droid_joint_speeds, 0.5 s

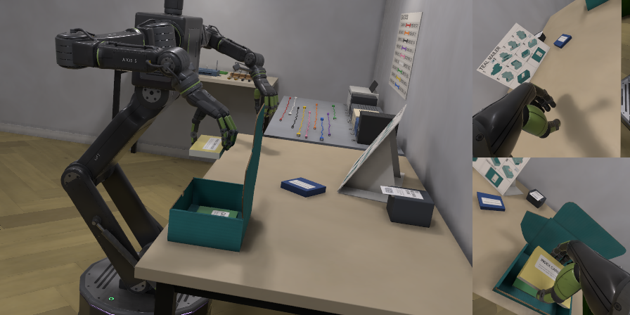R joints 101 121 -100 112 94 -54 -12, 294 -544 964, 3 3 -100, 100 2 3, 70, tips 15 1 124, 21 86 125, 4 87 125, -12 86 121, -28 83 109. L joints 106 95 -122 130 86 -42 -13, 335 298 907, 0 1 -100, -70 71 1, 24, tips 15 -27 124, 21 -67 126, 3 -67 126, -13 -67 122, -28 -70 109. Torso joints 420. Base. Camera 528 -1880 1293, -12 96 -26, 98 15 11

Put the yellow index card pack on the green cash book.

[0.06, -0.23, -0.56, -0.46, 0.20, 0.47, -0.40, 0.42, 0.000, 0.000, 0.000, 0.000, 0.000, 0.000, 0.000, 0.000, 0.000, 0.000, 0.000, 0.000, 0.000, 0.000, 0.000, 0.00, 0.00, 0.00, 0.00, 0.01, -0.01, 0.00, 0.74, 0.000, 0.000, 0.000, 0.000, 0.000, 0.000, 0.000, 0.000, 0.000, 0.000, 0.000, 0.000, 0.000, 0.000, 0.000, -0.002, 0.000, 0.000, 0.000]
